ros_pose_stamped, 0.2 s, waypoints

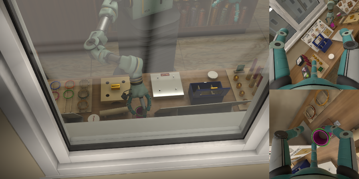R 699 -357 126, 52 -7 -85, -85 10 -52, 65, tips 0 -40 146, 36 20 146, -35 20 147. L 434 275 350, 60 -79 -7, -79 -59 -15, 142, tips 0 82 147, 71 -41 147, -71 -41 147. Base. Camera 1416 -694 1294, -57 24 -78, 41 91 -2
right_pose: {position: {x: 0.6992, y: -0.3574, z: 0.1256}, orientation: {x: -0.638, y: 0.720, z: -0.205, w: 0.180}}
right_gripper: {position: 0.0651}
right_thumb: {thumb_x: 0.0000, thumb_y: -0.0398, thumb_z: 0.1463}
right_index: {index_x: 0.0360, index_y: 0.0204, index_z: 0.1464}
right_middle: {middle_x: -0.0351, middle_y: 0.0200, middle_z: 0.1468}
left_pose: {position: {x: 0.4341, y: 0.2746, z: 0.3496}, orientation: {x: 0.629, y: -0.374, z: 0.632, w: 0.255}}
left_gripper: {position: 0.1421}
left_thumb: {thumb_x: 0.0000, thumb_y: 0.0820, thumb_z: 0.1466}
left_index: {index_x: 0.0711, index_y: -0.0411, index_z: 0.1465}
left_middle: {middle_x: -0.0711, middle_y: -0.0410, middle_z: 0.1465}
base: {forward: 0.0000, left: 0.0000, turn_left: 0.000}

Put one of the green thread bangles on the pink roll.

right_pose: {position: {x: 0.6994, y: -0.3574, z: 0.1003}, orientation: {x: -0.638, y: 0.720, z: -0.205, w: 0.180}}
right_gripper: {position: 0.0500}
right_thumb: {thumb_x: 0.0000, thumb_y: -0.0396, thumb_z: 0.1461}
right_index: {index_x: 0.0234, index_y: 0.0192, index_z: 0.1444}
right_middle: {middle_x: -0.0229, middle_y: 0.0185, middle_z: 0.1443}
left_pose: {position: {x: 0.4341, y: 0.2747, z: 0.3496}, orientation: {x: 0.629, y: -0.375, z: 0.632, w: 0.254}}
base: {forward: -0.0001, left: 0.0001, turn_left: 0.000}
